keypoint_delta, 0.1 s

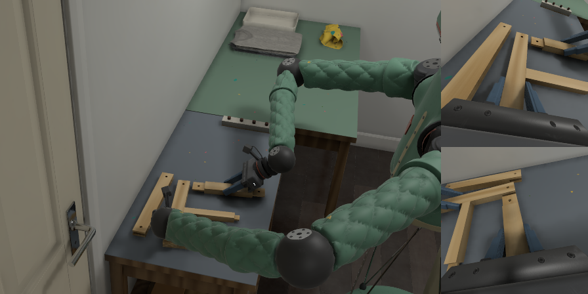R 90 1131 1449, -78 62 6, 8 0 100, 39. L -71 1137 1295, 7 59 80, 100 0 -9, 40. Camera 1156, 3 56 83, 100 -6 0

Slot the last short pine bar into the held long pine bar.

R496503500503501538497501462 L500501501489499500510499498
